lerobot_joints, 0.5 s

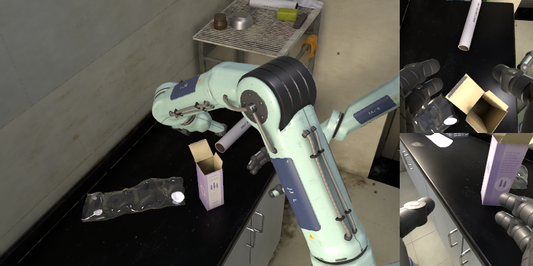R joints -2 64 14 93 43 50 -61, 556 191 111, -16 91 -39, 98 18 0, 91, tips 0 -58 177, 15 56 178, -15 56 178. L joints -17 27 -47 99 39 52 -21, 679 344 260, 50 -36 -79, -59 -81 -1, 75, tips 0 50 177, 15 -48 178, -15 -48 178. Torso joints 463. Camera -207 534 1041, 74 -15 -66, -25 -97 -7
{"right_j1.pos": -2.3, "right_j2.pos": 63.5, "right_j3.pos": 14.2, "right_j4.pos": 93.5, "right_j5.pos": 43.2, "right_j6.pos": 50.2, "right_j7.pos": -60.9, "right_grip.pos": 60, "right_thumb_x.pos": 0.0, "right_thumb_y.pos": -57.7, "right_thumb_z.pos": 176.7, "right_index_x.pos": 15.2, "right_index_y.pos": 55.9, "right_index_z.pos": 178.0, "right_middle_x.pos": -15.2, "right_middle_y.pos": 55.9, "right_middle_z.pos": 178.0, "left_j1.pos": -17.3, "left_j2.pos": 26.9, "left_j3.pos": -47.2, "left_j4.pos": 99.5, "left_j5.pos": 38.6, "left_j6.pos": 52.2, "left_j7.pos": -20.8, "left_grip.pos": 49, "left_thumb_x.pos": 0.0, "left_thumb_y.pos": 49.9, "left_thumb_z.pos": 176.7, "left_index_x.pos": 15.2, "left_index_y.pos": -47.6, "left_index_z.pos": 178.2, "left_middle_x.pos": -15.2, "left_middle_y.pos": -47.6, "left_middle_z.pos": 178.2, "t1.pos": 463.2}

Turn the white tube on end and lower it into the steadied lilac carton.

{"right_j1.pos": -2.2, "right_j2.pos": 63.6, "right_j3.pos": 14.2, "right_j4.pos": 93.4, "right_j5.pos": 43.4, "right_j6.pos": 49.9, "right_j7.pos": -61.0, "right_grip.pos": 60, "right_thumb_x.pos": 0.0, "right_thumb_y.pos": -57.1, "right_thumb_z.pos": 176.7, "right_index_x.pos": 15.2, "right_index_y.pos": 56.3, "right_index_z.pos": 178.0, "right_middle_x.pos": -15.2, "right_middle_y.pos": 56.3, "right_middle_z.pos": 178.0, "left_j1.pos": -11.7, "left_j2.pos": 45.7, "left_j3.pos": -41.6, "left_j4.pos": 78.5, "left_j5.pos": 32.6, "left_j6.pos": 61.9, "left_j7.pos": -20.5, "left_grip.pos": 49, "left_thumb_x.pos": 0.0, "left_thumb_y.pos": 49.8, "left_thumb_z.pos": 176.4, "left_index_x.pos": 15.2, "left_index_y.pos": -48.1, "left_index_z.pos": 178.2, "left_middle_x.pos": -15.2, "left_middle_y.pos": -48.1, "left_middle_z.pos": 178.2, "t1.pos": 463.2}
